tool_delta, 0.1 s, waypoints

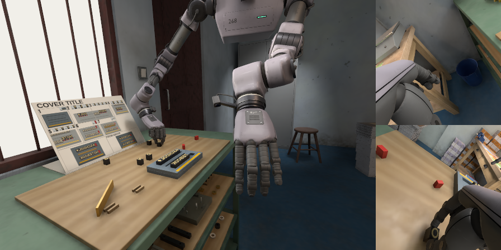R -157 255 838, 0 100 0, 78 0 -63, 8, tips 15 30 124, 22 62 126, 5 43 74, -11 40 66, -27 38 59. L 111 187 352, 0 100 0, 25 0 97, 96, tips 15 12 123, 26 -105 124, 5 -106 125, -16 -106 122, -40 -102 103. Base. Camera 292, -1 21 98, 100 5 0

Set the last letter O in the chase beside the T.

R500500500500500500492t500510497i499489496m500500497r500500497l500500498 L500500500 B500500500
